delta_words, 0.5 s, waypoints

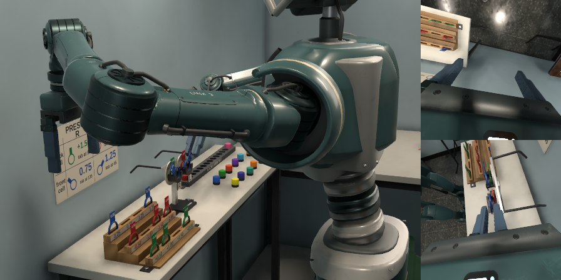R -57 477 1603, -27 70 -66, -93 -1 38, 13. L -245 320 1059, 0 100 0, -38 0 -92, 110. Base. Camera 614, 0 27 96, 100 2 0

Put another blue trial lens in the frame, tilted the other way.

R right 32 up 69 away 14 tipaway 0 open 30 L right 0
